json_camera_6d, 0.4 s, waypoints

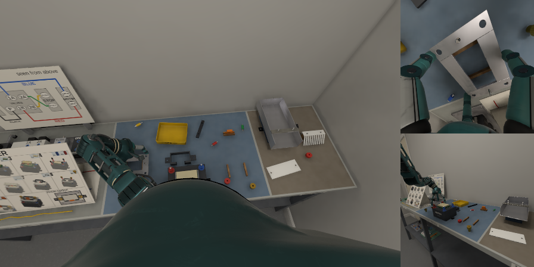R -309 125 832, 0 51 86, -81 51 -30, 131, tips 0 -72 154, 68 39 153, -61 35 155. Base. Camera 1688, 0 -52 -86
{"arm": {"position": [-0.309, 0.125, 0.832], "rotation": [0.591, 0.692, -0.413, -0.807, 0.507, -0.303], "gripper": 0.131, "thumb": [0.000, -0.072, 0.154], "index": [0.068, 0.039, 0.153], "middle": [-0.061, 0.035, 0.155]}, "base": [0.000, 0.000, 0.000]}

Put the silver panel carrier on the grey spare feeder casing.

{"arm": {"position": [-0.295, 0.048, 0.818], "rotation": [0.488, 0.873, -0.008, -0.835, 0.464, -0.296], "gripper": 0.116, "thumb": [0.000, -0.069, 0.154], "index": [0.055, 0.032, 0.156], "middle": [-0.054, 0.031, 0.155]}, "base": [0.000, 0.000, 0.000]}
